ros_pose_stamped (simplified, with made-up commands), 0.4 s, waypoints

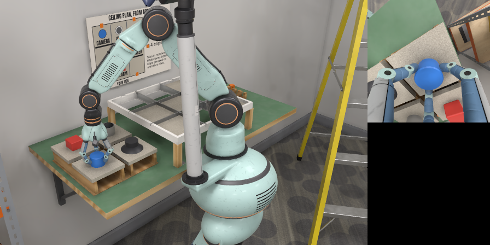R 294 356 96, 0 1 -100, 86 51 0, 49, tips 0 -32 146, 28 16 146, -28 17 146. Base. Camera -815 957 891, 64 -61 -47, -69 -73 0
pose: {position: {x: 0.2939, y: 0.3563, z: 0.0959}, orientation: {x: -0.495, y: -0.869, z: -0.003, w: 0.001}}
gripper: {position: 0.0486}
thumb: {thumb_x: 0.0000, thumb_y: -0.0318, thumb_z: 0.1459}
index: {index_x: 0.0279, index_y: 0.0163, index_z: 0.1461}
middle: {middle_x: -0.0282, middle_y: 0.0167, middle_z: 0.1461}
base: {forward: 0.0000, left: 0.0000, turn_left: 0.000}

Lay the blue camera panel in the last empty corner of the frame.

pose: {position: {x: 0.2939, y: 0.3563, z: 0.1079}, orientation: {x: -0.495, y: -0.869, z: -0.002, w: -0.003}}
gripper: {position: 0.0336}
thumb: {thumb_x: 0.0000, thumb_y: -0.0008, thumb_z: 0.1309}
index: {index_x: -0.0106, index_y: -0.0062, index_z: 0.1206}
middle: {middle_x: 0.0110, middle_y: -0.0062, middle_z: 0.1205}
base: {forward: 0.0000, left: -0.0003, turn_left: 0.000}
